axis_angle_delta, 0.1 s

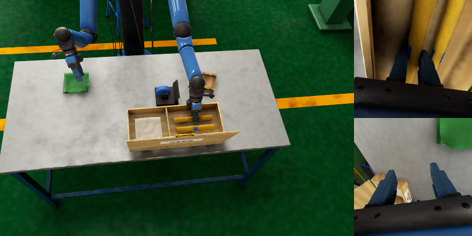R 540 -323 1009, 51 18 -84, -86 4 -51, 60. L 798 249 892, 34 -2 -94, 94 -5 34, 23. Base. Camera 1534 -88 2312, -46 15 -88, 18 98 8

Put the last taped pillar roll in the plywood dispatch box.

right position: -0.1 0.0 0.0
left position: 0.0 0.0 -0.2; rotation: -0.25 -0.78 0.57 0.2; gripper: 0.0
base: 0.0 0.0 0.0
